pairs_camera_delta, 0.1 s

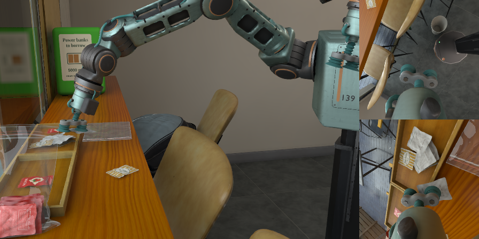R -271 29 908, -39 92 8, 63 20 75, 0. L 312 -100 700, -23 92 32, 88 6 47, 40. Camera 309, 0 -97 -25

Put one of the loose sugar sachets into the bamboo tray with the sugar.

R: position x=-13 y=+0 z=-4 rotation rx=-0.2 ry=+8.7 rz=+2.3 | L: position x=+0 y=+0 z=+0
